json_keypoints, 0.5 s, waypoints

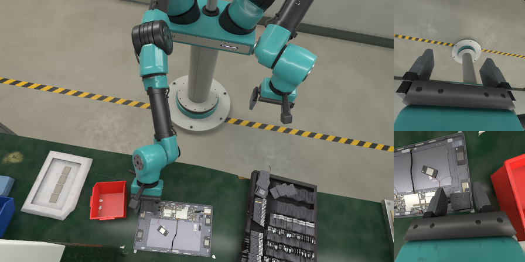R 965 -83 32, 66 5 -75, 8 -100 0, 53. L 621 249 252, 0 0 -100, 0 -100 0, 94. Camera 1073 35 874, -45 0 -89, -16 98 8
{"right": {"points": [885.4, -89.4, 121.6, 961.9, -46.9, 31.7, 967.4, -119.8, 31.6]}, "left": {"points": [621.0, 248.7, 371.6, 621.0, 191.6, 251.7, 621.0, 305.6, 251.6]}}

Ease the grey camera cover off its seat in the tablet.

{"right": {"points": [884.8, -89.2, 116.1, 962.1, -51.9, 26.5, 967.1, -114.8, 26.8]}, "left": {"points": [621.1, 248.9, 371.6, 621.1, 191.9, 251.6, 621.2, 305.9, 251.6]}}
